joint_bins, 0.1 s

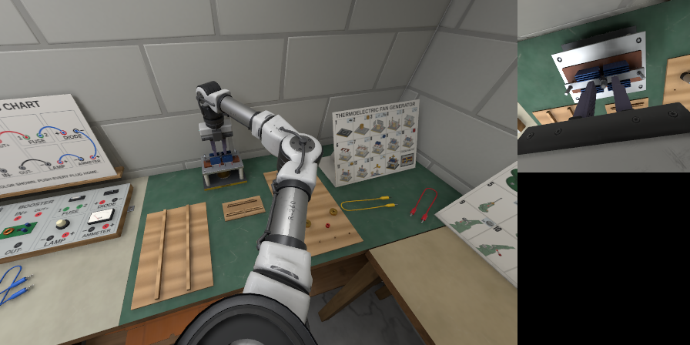R joints 31 97 -86 69 -85 96 -148, 866 47 134, 1 0 -100, 13 -99 0, 27. Torso joints 659. Base. Camera 252 -13 589, 72 -11 -69, -15 -99 0

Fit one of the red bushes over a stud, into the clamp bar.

129 130 129 128 129 130 129 62 128 128 128 128
